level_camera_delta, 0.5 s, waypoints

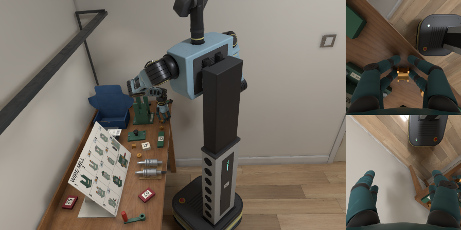R 139 907 1541, 0 100 0, -75 0 -66, 112, tips 19 -66 131, 19 66 131, -19 66 131, -19 -66 131. L -153 1081 1422, 0 100 0, 66 0 -75, 13, tips 19 16 130, 19 -13 130, -19 -19 131, -19 19 131. Base. Camera 1897, -5 59 80, 100 8 0

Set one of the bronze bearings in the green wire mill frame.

R500500500 L499479500501498500504t500501500i500497501m500504500r500497500 B500500500
